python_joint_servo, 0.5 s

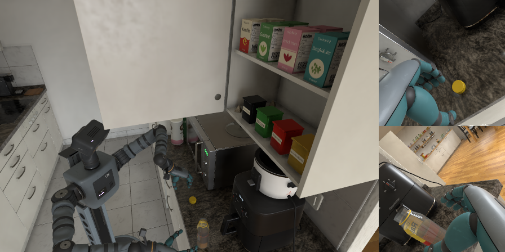R joints 93 38 -110 87 -32 -19 -146, 633 -25 114, 35 93 -14, 94 -35 -1, 85, tips 15 -3 124, 21 97 125, 4 97 126, -13 97 121, -28 98 106. L joints 132 44 -115 109 83 -94 100, 462 214 132, 0 0 -100, -74 -67 0, 56, tips 15 -12 124, 21 -82 125, 4 -83 125, -12 -83 122, -27 -84 109. Torso joints 670. Camera 929 -511 1025, -43 74 -51, 87 50 -1
right.servo_j([1.623, 0.667, -1.919, 1.514, -0.562, -0.332, -2.541])
right.gripper.move(0.085)
right.move_thumb(0.015, -0.003, 0.124)
right.move_index(0.021, 0.097, 0.125)
right.move_middle(0.004, 0.097, 0.126)
right.move_ring(-0.013, 0.097, 0.121)
right.move_little(-0.028, 0.098, 0.106)
left.servo_j([2.303, 0.776, -2.002, 1.909, 1.441, -1.633, 1.739])
left.gripper.move(0.056)
left.move_thumb(0.015, -0.012, 0.124)
left.move_index(0.021, -0.082, 0.125)
left.move_middle(0.004, -0.083, 0.125)
left.move_ring(-0.012, -0.083, 0.122)
left.move_little(-0.027, -0.084, 0.109)
torso.move(0.670)

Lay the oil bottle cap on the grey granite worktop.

right.servo_j([1.638, 0.709, -1.919, 1.550, -0.567, -0.318, -2.541])
right.gripper.move(0.086)
left.servo_j([2.302, 0.774, -2.002, 1.905, 1.440, -1.633, 1.737])
left.move_thumb(0.015, -0.011, 0.124)
left.move_index(0.021, -0.083, 0.126)
left.move_middle(0.004, -0.083, 0.126)
